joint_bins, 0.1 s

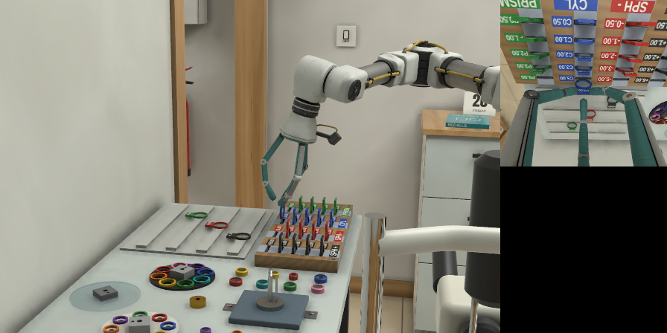R joints 104 51 -98 121 81 -80 6, 604 -176 82, 26 3 -96, 40 91 14, 20, tips 0 -19 199, 14 10 200, -11 6 198. Torso joints 291. Base. Camera 244 1353 542, 26 -93 -24, -96 -27 0

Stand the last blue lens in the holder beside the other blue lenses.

127 128 127 128 127 129 128 8 128 128 128 128 128 128 128 128 128 128 128 128 128
